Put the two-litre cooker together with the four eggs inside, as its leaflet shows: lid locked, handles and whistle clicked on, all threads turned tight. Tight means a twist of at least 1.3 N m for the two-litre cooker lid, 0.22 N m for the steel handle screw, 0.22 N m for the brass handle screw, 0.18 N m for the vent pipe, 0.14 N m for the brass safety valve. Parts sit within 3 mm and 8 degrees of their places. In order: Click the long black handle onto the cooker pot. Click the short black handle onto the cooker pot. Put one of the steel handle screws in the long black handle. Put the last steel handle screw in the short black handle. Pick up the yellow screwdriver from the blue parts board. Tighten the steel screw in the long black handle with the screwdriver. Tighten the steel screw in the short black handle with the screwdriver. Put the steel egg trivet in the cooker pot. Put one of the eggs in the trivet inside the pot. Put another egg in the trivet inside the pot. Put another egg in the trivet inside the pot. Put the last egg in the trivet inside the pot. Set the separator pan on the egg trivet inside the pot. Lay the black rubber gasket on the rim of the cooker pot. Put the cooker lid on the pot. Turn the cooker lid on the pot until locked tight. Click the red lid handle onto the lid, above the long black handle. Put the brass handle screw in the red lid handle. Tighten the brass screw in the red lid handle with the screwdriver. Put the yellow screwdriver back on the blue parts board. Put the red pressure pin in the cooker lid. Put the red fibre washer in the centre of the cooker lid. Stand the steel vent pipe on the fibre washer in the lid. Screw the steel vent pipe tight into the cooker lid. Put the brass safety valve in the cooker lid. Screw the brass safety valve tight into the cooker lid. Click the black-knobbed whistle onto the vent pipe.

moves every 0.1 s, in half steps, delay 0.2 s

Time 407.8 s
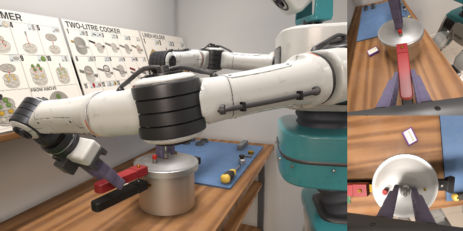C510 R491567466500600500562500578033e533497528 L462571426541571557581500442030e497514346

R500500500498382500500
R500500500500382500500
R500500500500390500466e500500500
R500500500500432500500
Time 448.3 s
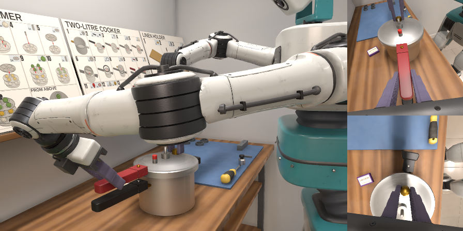C510 R499567476501600500574500433023e541484536 L462571426541571557581500442030e497514346

R500502500502616502500
R500502500502616502500e501480490
R500502500500616500500
R500502500500616500500e503480490
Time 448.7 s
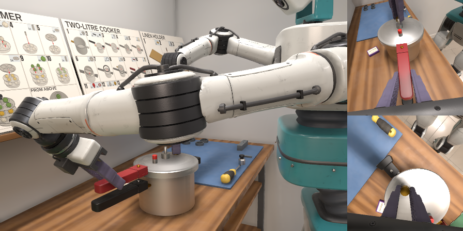C510 R499567476500600500496500400023e542481535 L462571426541571557581500442030e497514346

R500502500500616502500
R500502500500616502500e502476488
R500502500500618500500
R500502500500618502500
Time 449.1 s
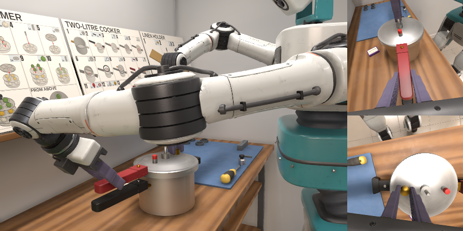C510 R499567476500600501421500439023e542476533 L462571426541571557581500442030e497515346

R500502502500608502510e506474485
R500500502500566500508
R500500502500524500500
hold
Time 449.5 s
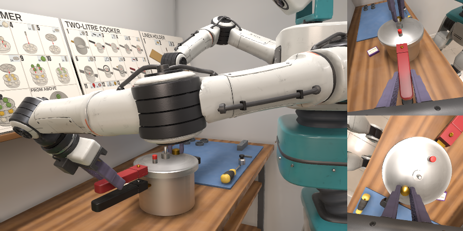C510 R499567476500600501402500520023e543471529 L462571426541571557581500442030e497514346

R500500500500500502500
R500500498
hold
hold
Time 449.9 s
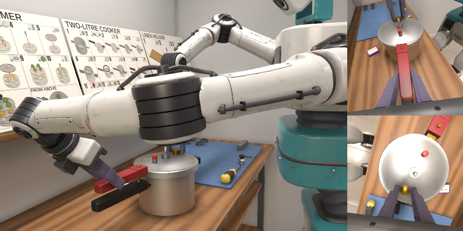C510 R499568477500600501405500531031e543470529 L462571426541571557581500442030e497514346

hold
hold
R500500500500456500500
R500500500500412498500
R500500502500396498500e498522516
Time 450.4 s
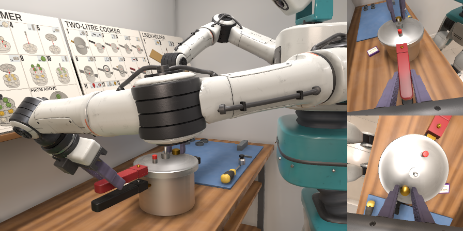C510 R499568476500600501404500527031e543470529 L462571426541571557581500442030e497514346

R500500500500396500500
R502500500500396500500
R500500500500396500500e497518508
R500500500500396498500
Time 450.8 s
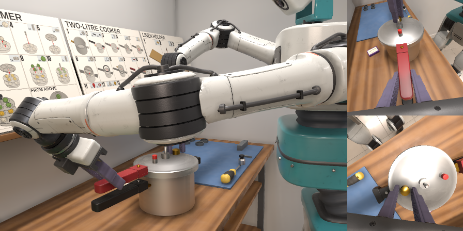C510 R499568476500600500412500452031e542475532 L462571426541571557581500442030e497514346

R500500500502396500500
R500500500500396500500e497516505
R500500500500396498500
R500500500500396498500
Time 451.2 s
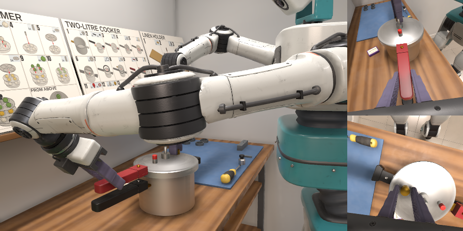C510 R499568476500600501472501404031e542480534 L462571426541571557581500442030e497514346

R500500500500394500500e499512504
R500500500500394500500
R500500500500396500500
R500500500500396500500e499512504
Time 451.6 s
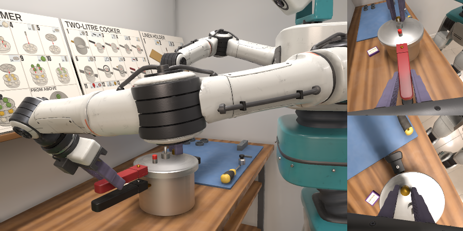C510 R499568476500600500549500413031e541483536 L462571426541571557581500442030e497514346

R502500500500402500468
R500500500500440500500
R500502500502480500500
R500500500
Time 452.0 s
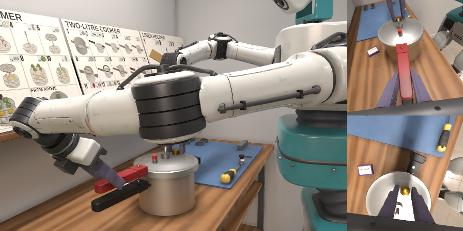C510 R499567476500600500595500468031e541486537 L462571426541571557581500442030e497514346

hold
hold
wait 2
R500500500500546502500
R500500500498594502500e504486497
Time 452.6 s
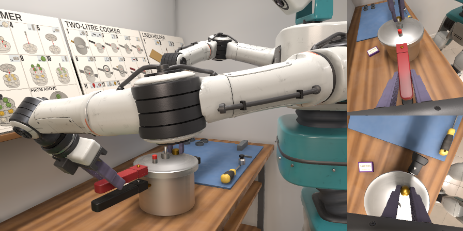C510 R499568476500600501596500471023e541486536 L462571426541571557581500442030e497514346

R500500500500612502500
R500500500500612502500e501482492
R500500500500612502500
R500500500500612502500e501482492
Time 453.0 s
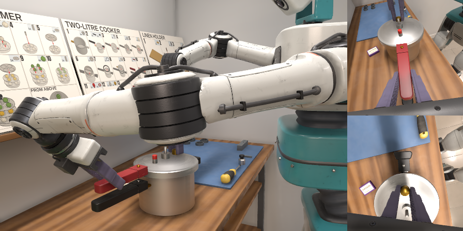C510 R499568476500600501557500418023e541484536 L462571426541571557581500442030e497514346

R500500500500612500500
R500500500500612500500e503480492
R500500500500614502500
R500500500500614502500
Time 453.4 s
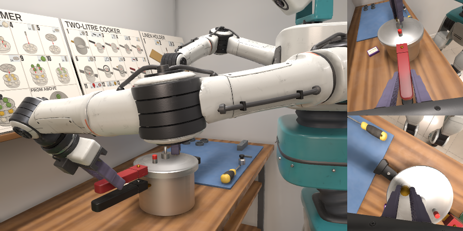C510 R499568476500600500477501403023e542481535 L462571426541571557581500442030e497514346

R500500500500612500500e503478490
R500500500500606500500
R500500500500580502500
R500500500500552502500
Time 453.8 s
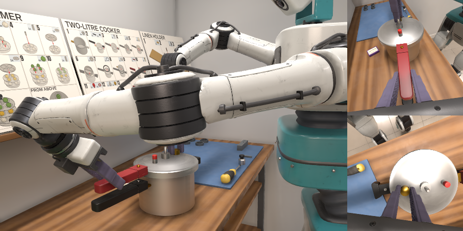C510 R499568476500600501412501453023e542476532 L462571426541571557581500442030e497514346

R500500500500538500500
R500500500500536500500
R500500500500536500500
R500500500500536500500e503486494
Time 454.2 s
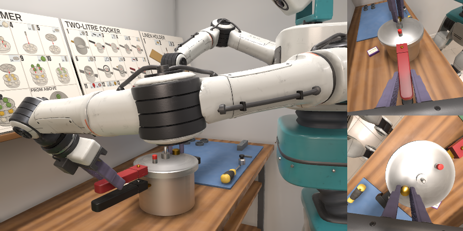C510 R499568476500600501400500490023e542474531 L462571426541571557581500442030e497514346

R500500500500536500500
R500500500500532502500
R500500502500522502500
R500500502500510500500
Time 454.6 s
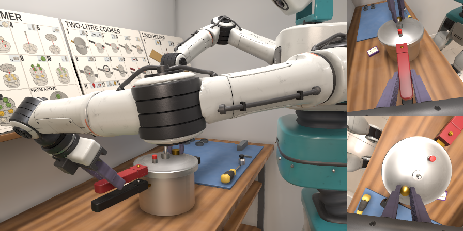C510 R499568476500600501401500516024e543472530 L462571426541571557581500442030e497514346

hold
hold
R500500502500502500510
R500500502500502500508
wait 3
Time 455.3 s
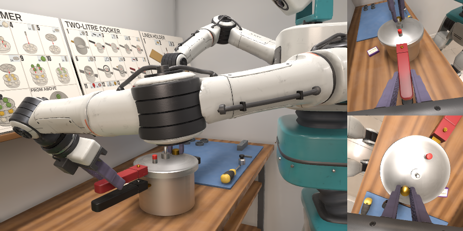C510 R499568476500600501402500522024e543471530 L462571426541571557581500442030e497514346

hold
hold
hold
R500490498
R502476500500498500500
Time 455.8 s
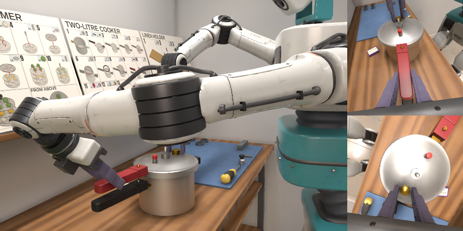C510 R499568477500600501403500523032e543471530 L462571426541571557581500442030e497514346

R505458505500494500500
R512448512500486500500
R530450528500464500500
R547460550500442498512
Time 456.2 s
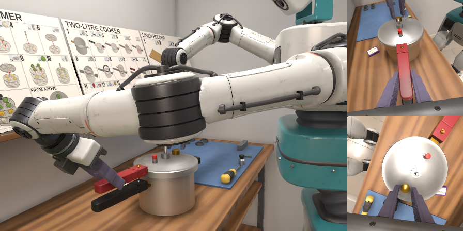C510 R499563477500600501402500521032e545470531 L462571426541571557581500442030e497514346

R562484568500422498500e564508570
R574506581502408498500
R580526584502402498500
R579536586502402498500
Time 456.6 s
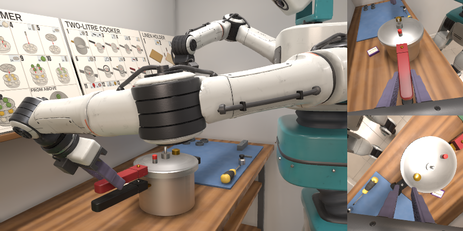C510 R508555487500600500402500480032e556469542 L462571426541571557581500441030e497514346

R578544584502404498500e596556567
R580548584502404498500e605560556
R578548584502402498500e612570547
R578550584502402498500e620584536
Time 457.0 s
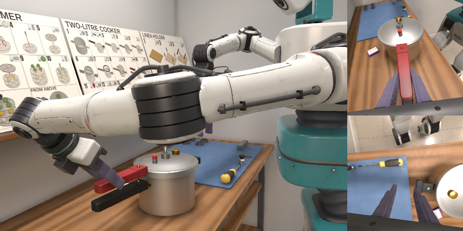C510 R526562505499600500441500420044e576480559 L462571426541571557581500442030e497514346

R578550582502406498500e624590519
R576548582504408497500
R574546581504408497500
R573544577502410498500
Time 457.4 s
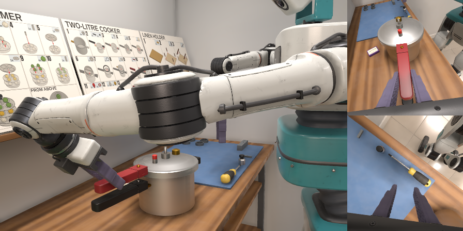C510 R542572523499600499509500400044e603498567 L462571426541571557581500442030e497514346

R569542575502416498500
R564540570504424499500
R550530554504440499500
R531520536502460498500
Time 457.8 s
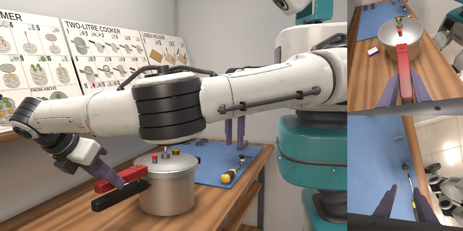C510 R558582539500600499569500428044e630514562 L462571426541571557581500442030e497514346

R517510520502480498500
R507504509
hold
hold
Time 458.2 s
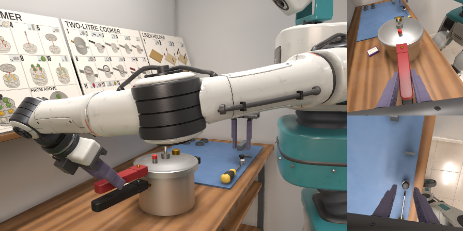C510 R565586547500600500589500454044e640517556 L462571426541571557581500442030e497514346

R500508500
R500518500
R500530500
R500538500
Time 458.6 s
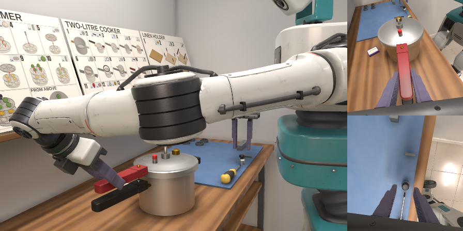C510 R565587548500600501589500454044e640517556 L462571426541571557581500442030e497514346

R500540500498500500500
R500538500e489478510
R500530500
R502522498
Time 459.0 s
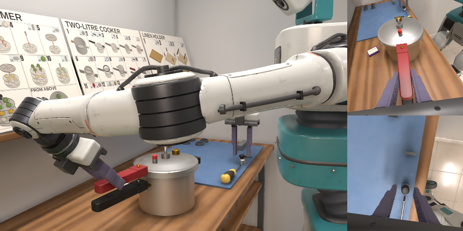C510 R565595548500600500589500454044e639516557 L462571426541571557581500442030e497514346

R500516500e492492503
R500510500e493486505
R500504500
hold
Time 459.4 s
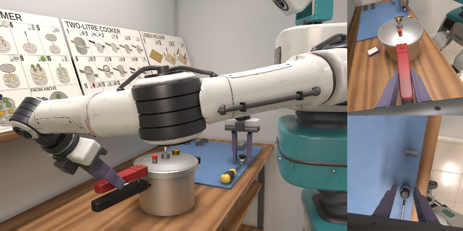C510 R566600548500600500589500454044e637512558 L462571426541571557581500442030e497514346

hold
R500500500500500500460
R500500500500500500460
R500500500500500500460
hold
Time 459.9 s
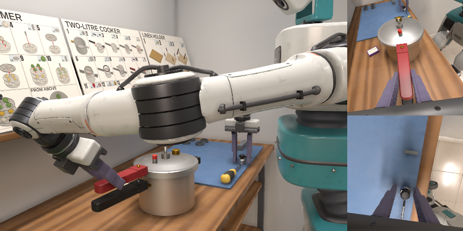C510 R566601548500600500589500454044e637511559 L462571426541571557581500442030e497514346

R500500500500500500473
hold
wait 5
R500492500
R497480496
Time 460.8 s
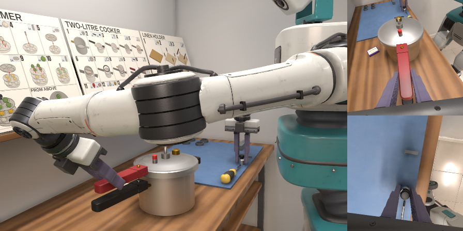C510 R566601548500600500589500454025e636511559 L462571426541571557581500442030e497514346

R488466486
R476456473
R457448453
R443444437
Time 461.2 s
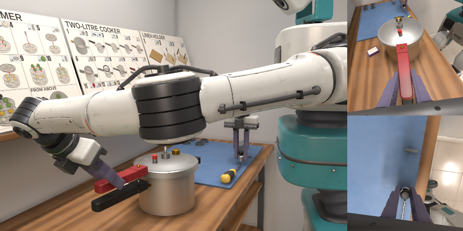C510 R564595546500600500589500454025e636511559 L462571426541571557581500442030e497514346

R433444424
R428444419
R426444415
R426444415e363448503
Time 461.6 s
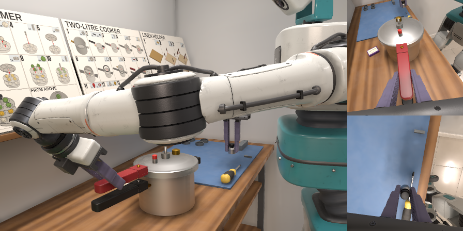C510 R551583531500600501589500454025e620507565 L462571426541571557581500442030e497514346

R426444415
R424442418
R426444417
R426444417
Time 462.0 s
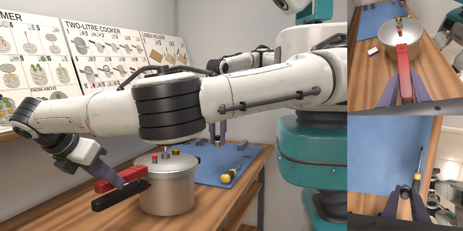C510 R535571513501600501589500454025e590497567 L462571426541571557581500442030e497514346

R426444415e400454445
R424448416e406452434
R423458414
R421470412
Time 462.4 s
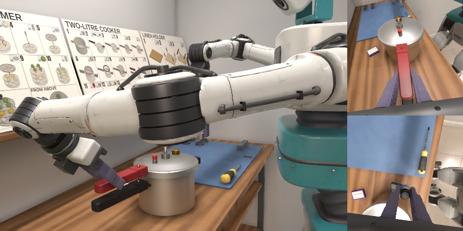C510 R518559495501600501589499454025e565486557 L462571426541571557581500442030e497514346

R419484410
R419494410e425494411
R428504419e438500416
R438508434e452508428
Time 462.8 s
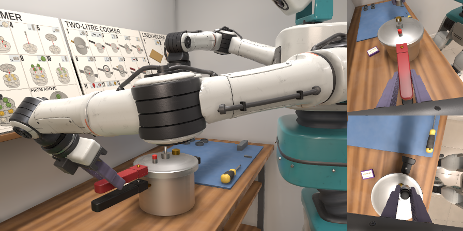C510 R501553475501600500589499454025e545481539 L462571426541571557581500442030e497514346

R457510455e471508453
R474510475
R489506491
hold
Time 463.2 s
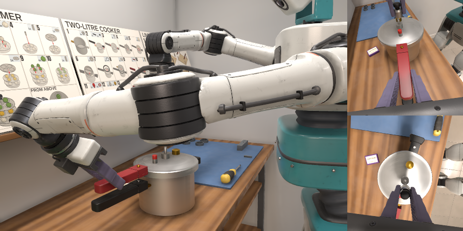C510 R490554462501600500589499454025e534482523 L462571426541571557581500441030e497514346

hold
hold
hold
R503500508
R506502513
